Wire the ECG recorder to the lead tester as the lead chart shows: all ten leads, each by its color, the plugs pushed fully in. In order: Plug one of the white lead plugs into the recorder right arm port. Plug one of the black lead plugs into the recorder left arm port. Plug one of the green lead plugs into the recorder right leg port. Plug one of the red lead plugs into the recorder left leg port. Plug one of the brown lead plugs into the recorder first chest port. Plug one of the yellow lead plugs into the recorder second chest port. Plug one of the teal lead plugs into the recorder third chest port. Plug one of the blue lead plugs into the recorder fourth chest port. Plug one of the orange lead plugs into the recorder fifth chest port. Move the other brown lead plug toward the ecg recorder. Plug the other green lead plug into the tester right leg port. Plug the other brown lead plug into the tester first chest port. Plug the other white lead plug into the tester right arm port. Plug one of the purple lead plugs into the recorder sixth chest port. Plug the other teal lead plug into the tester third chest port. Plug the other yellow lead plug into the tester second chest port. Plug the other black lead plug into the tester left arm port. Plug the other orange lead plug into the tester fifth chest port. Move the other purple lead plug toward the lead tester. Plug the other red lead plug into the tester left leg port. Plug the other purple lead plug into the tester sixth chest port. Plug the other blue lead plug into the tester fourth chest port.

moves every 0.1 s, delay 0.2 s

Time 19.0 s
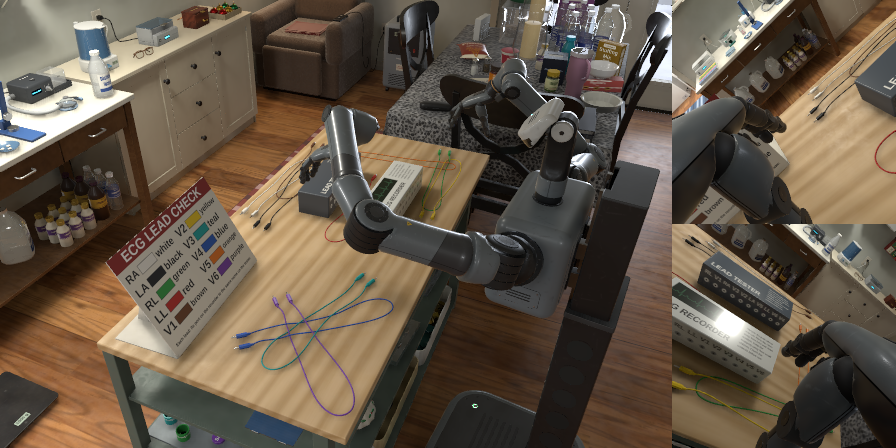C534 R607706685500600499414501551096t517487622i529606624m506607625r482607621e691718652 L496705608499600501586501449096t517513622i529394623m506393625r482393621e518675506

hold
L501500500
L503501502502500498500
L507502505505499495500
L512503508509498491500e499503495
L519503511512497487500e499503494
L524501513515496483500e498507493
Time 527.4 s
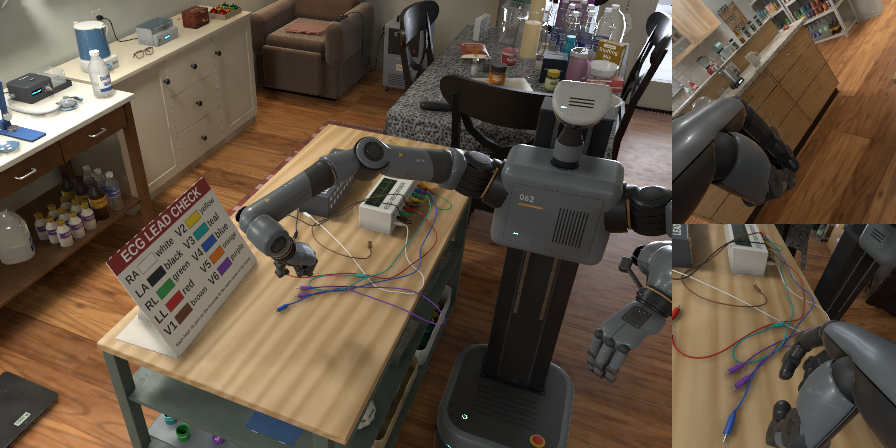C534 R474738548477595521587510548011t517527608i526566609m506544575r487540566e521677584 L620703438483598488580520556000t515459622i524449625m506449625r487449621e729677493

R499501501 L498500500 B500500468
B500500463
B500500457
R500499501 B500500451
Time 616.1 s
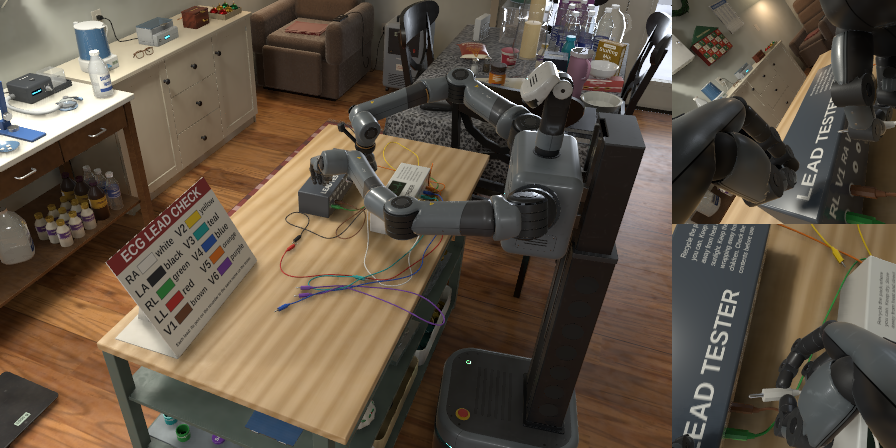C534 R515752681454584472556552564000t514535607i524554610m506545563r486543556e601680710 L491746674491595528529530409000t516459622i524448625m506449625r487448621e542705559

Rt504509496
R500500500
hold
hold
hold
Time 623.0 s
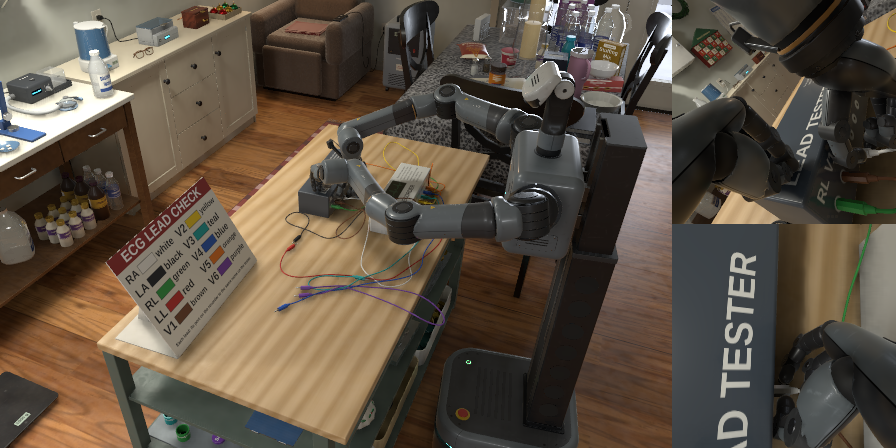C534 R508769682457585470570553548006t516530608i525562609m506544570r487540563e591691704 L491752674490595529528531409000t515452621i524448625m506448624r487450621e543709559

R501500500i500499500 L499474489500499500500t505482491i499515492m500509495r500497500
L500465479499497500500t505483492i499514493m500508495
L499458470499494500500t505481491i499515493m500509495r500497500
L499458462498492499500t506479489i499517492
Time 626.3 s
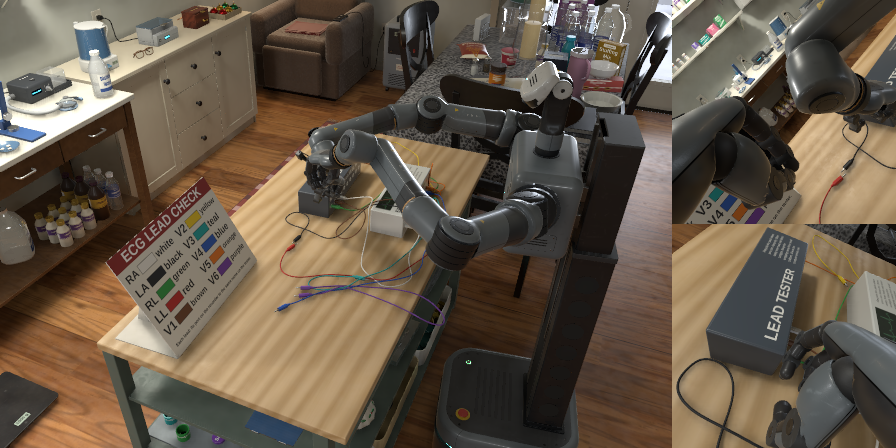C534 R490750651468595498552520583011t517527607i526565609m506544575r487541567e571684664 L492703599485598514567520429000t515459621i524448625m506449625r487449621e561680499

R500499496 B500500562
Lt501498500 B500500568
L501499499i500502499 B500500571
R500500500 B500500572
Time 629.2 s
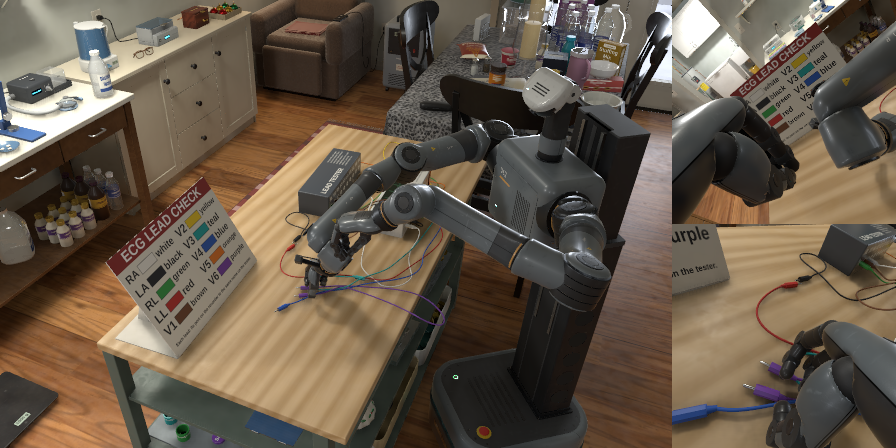C534 R482771568469595490499510599011t517527607i526565609m506544575r487541567e549696612 L508703525480598506593520469000t516458622i524448625m506449625r487449621e616681469

R487500490495498496500
R494500495497499498500
Re510509486
hold
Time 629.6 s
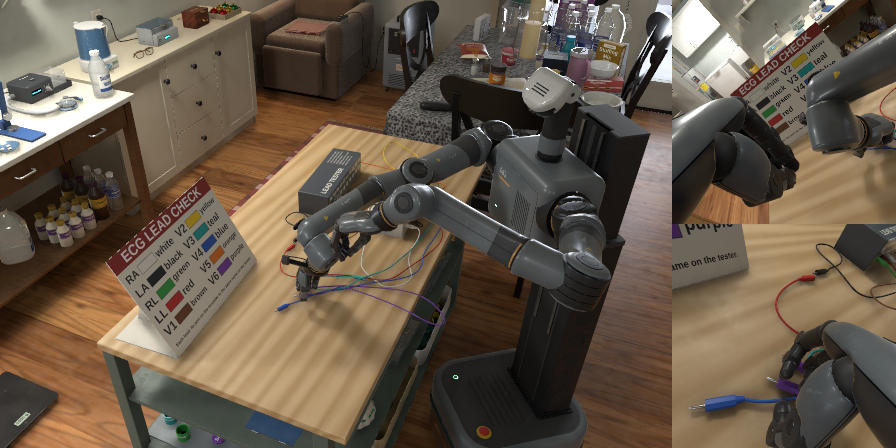C534 R476771563477596482497518598011t517527607i526565609m506544575r487541567e555704602 L508703525480598506593520469000t516458622i524448625m506449625r487449621e616681469

hold
R498500500501493498500e491492511
R497500500501486496500
R497498499501483496500
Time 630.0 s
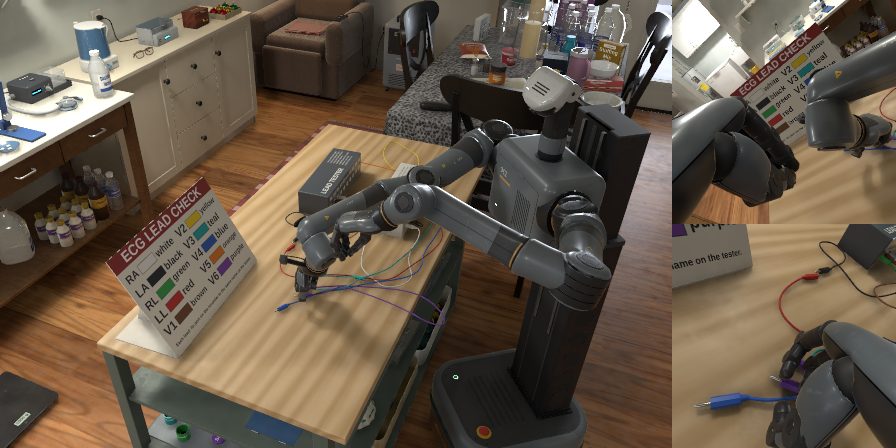C534 R476771563477596481497519598011t517527607i526565609m506544575r487541567e558706599 L508703525480598506593521469000t516458622i524448625m506449625r487449621e616680469

R498499499502483495500
R498499499502483495500
R498500498501483495500
R497500499501483495500
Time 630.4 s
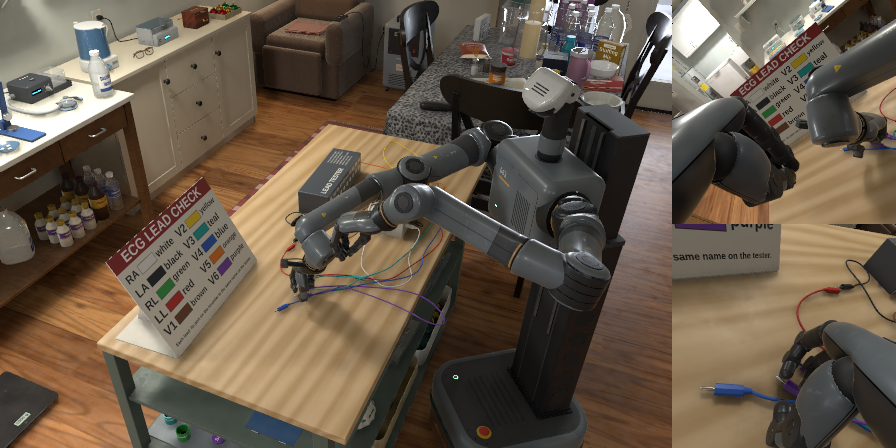C534 R475771563488597479475517595011t517527607i526565609m506544575r487541567e553703605 L508703525480598506593520468000t516458622i524448625m506449625r487449621e616681469

R497500500501483495500
R498500499501483495500
R498500499502484496500
R499500499501490498500
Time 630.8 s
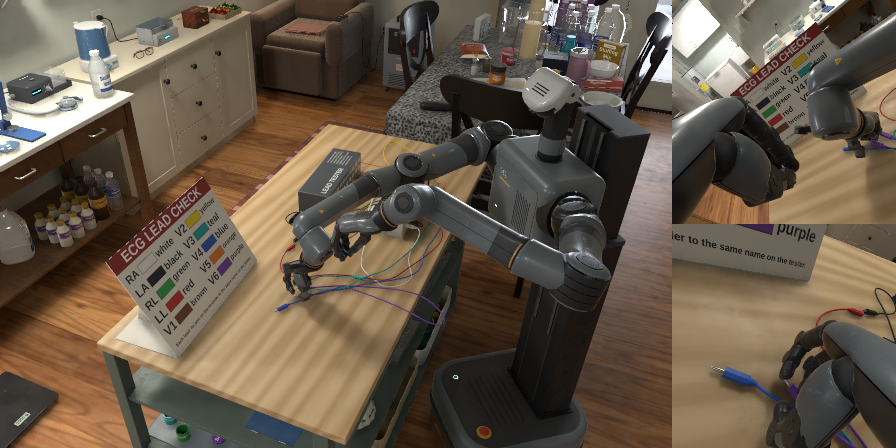C534 R474771562501598480453518586011t517527607i526565609m506544575r487541567e551702608 L508703525480598506593520469000t516458622i524448625m506449625r487449621e616681469

hold
hold
hold
R500501500
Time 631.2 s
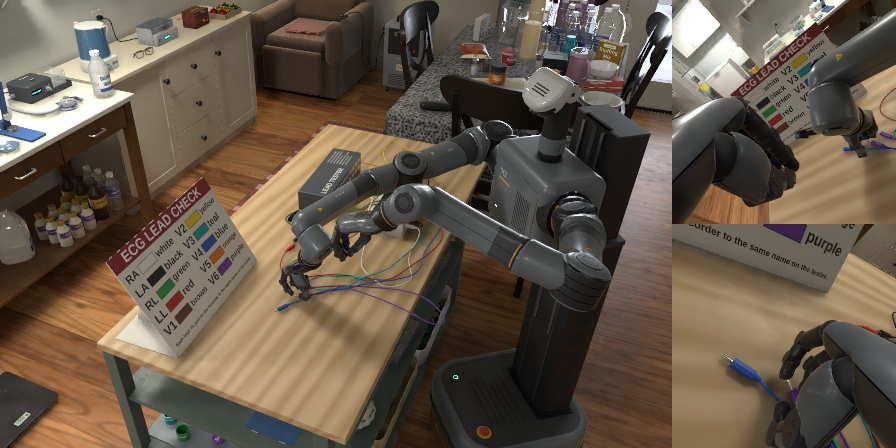C534 R474771562508598483441519578011t517527607i526565609m506544575r487541567e550701610 L508703525480598506593520469000t516458622i524448625m506449625r487449621e616681469

R500503500
R500505501
R500506501 Lt500499500
R500506500
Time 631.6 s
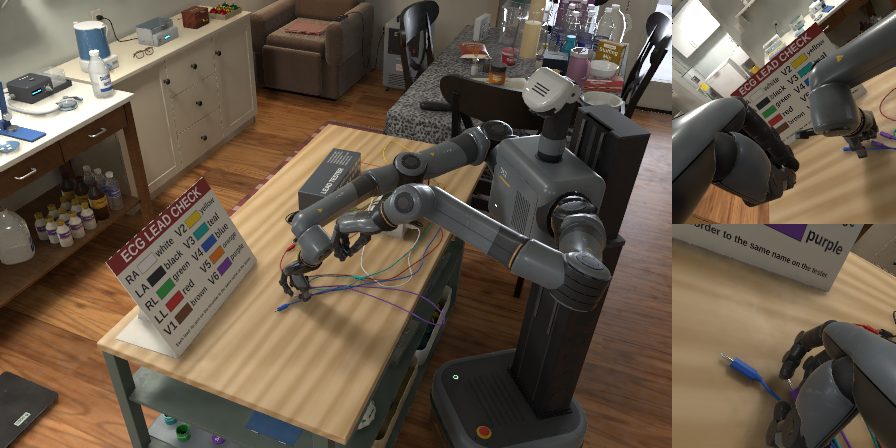C534 R474772562508598482441519578011t517527607i526565609m506544575r487541567e551702609 L508703525480598506593520469000t516458622i524448625m506449625r487449621e616681469

R500505500
R500505500
R500506500500500499500
R500506500
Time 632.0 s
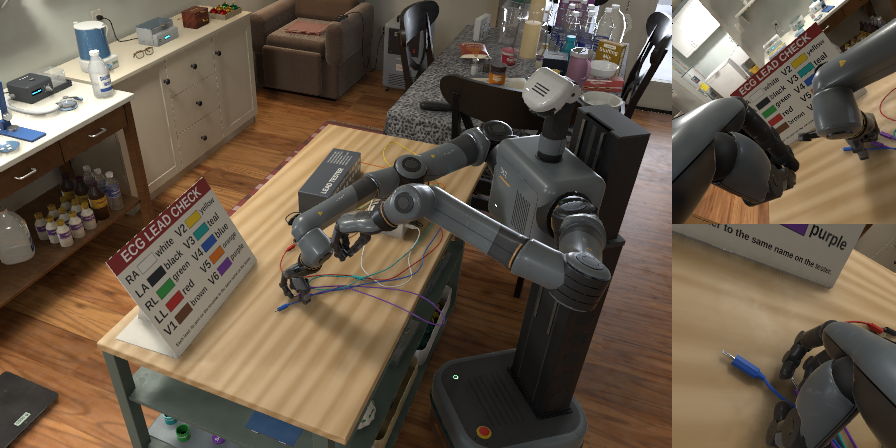C534 R474774562508598482441519578011t517527607i526565609m506544575r487541567e551703609 L508703525480598506593520469000t515458622i524448625m506449625r487449621e616681469

R500505500
R501505500
R500500500
hold
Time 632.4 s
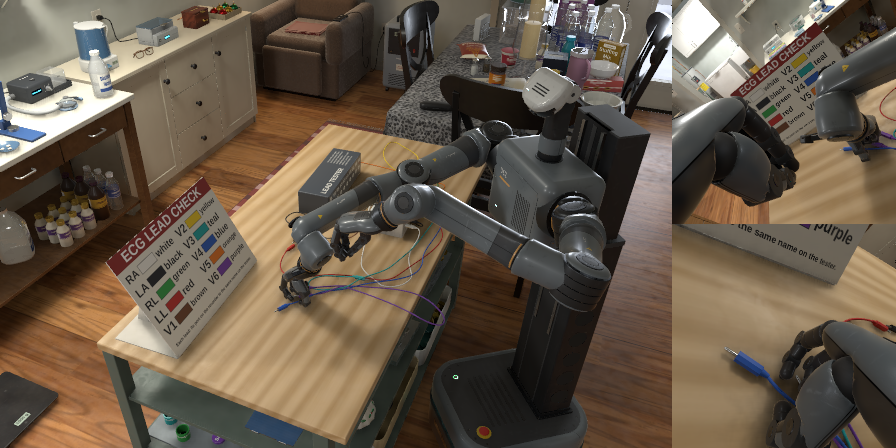C534 R474777562509598482441519578011t517527607i526565608m506544575r487541567e553706606 L508703525480598506593520469000t515458622i524448625m506449625r487449621e616681469

hold
hold
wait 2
R504500496500499500500 Lt501499500
R509501492500497501500
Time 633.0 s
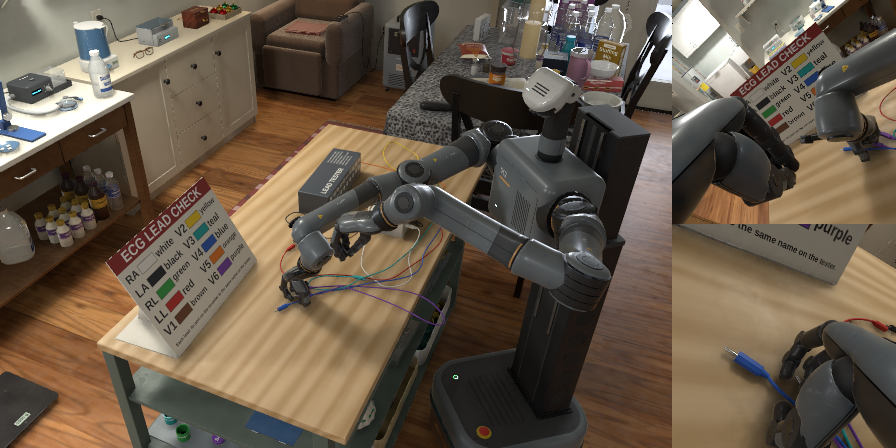C534 R474777562509598482441519578011t517527607i526565609m506544575r487541567e553706606 L508703525480598506593520469000t515458622i524448625m506449625r487449621e616681469

R512501489500496501500i500501501
R514501487499495500500
R516501485499495499500
R518501485500495499500
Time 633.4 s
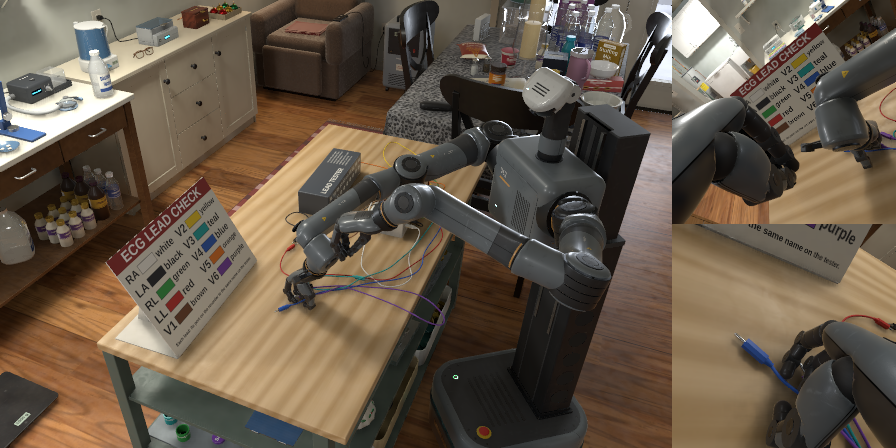C534 R478777558508598483437518576011t517527607i526566609m506544575r487541567e551704609 L508703525480598506593521468000t515458622i524448625m506449625r487449621e616681469

R519501485500494500500
R520501486500494500500
R522501488500494499500
R523501491500494499500
